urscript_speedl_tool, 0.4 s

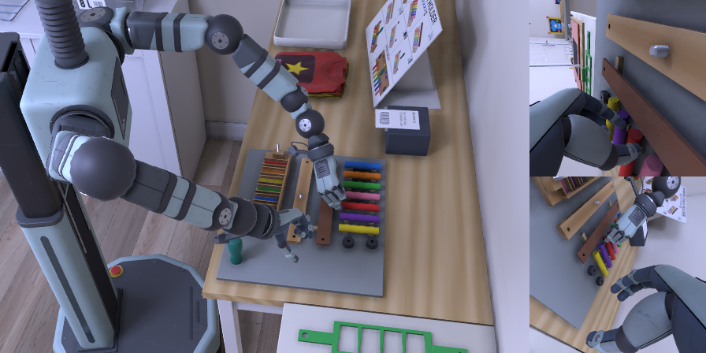R 37 971 759, 48 85 -23, 42 0 91, 51, tips 13 8 105, 20 71 105, 5 71 105, -8 34 56. L 144 1095 990, 55 83 -9, 17 0 99, 13, tips 13 -21 105, 13 -57 106, 5 -37 62, -8 -34 56. Base. Camera 1908, -3 71 70, 100 4 0

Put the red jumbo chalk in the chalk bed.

speedl(in_tool([0.000, 0.000, 0.000, 0.00, 0.00, 0.00]), a=5) # right
rq_move(92) # right
set_thumb([0.000, 0.000, 0.000]) # right
set_index([0.000, 0.000, 0.000]) # right
set_middle([0.000, 0.000, 0.000]) # right
set_ring([0.000, 0.000, 0.000]) # right
speedl(in_tool([0.000, 0.002, 0.029, -0.03, -0.01, -0.05]), a=5) # left
rq_move(255) # left
set_thumb([0.001, -0.021, 0.002]) # left
set_index([0.001, 0.018, 0.001]) # left
set_middle([0.000, 0.000, 0.000]) # left
set_ring([0.000, 0.000, 0.000]) # left
set_base([0.000, 0.000, 0.000])
